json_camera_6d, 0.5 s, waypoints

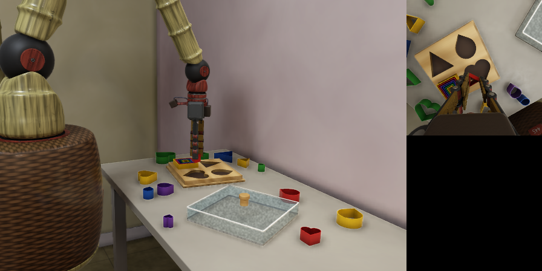R -25 57 1319, -2 98 22, -10 21 -97, 26. Base. Camera 446, 2 -97 -22
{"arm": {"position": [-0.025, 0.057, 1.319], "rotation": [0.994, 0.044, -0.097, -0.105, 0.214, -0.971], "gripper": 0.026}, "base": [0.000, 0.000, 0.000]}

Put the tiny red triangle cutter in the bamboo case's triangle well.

{"arm": {"position": [0.015, 0.043, 1.415], "rotation": [0.985, 0.058, -0.160, -0.169, 0.219, -0.961], "gripper": 0.023}, "base": [0.000, 0.000, 0.000]}
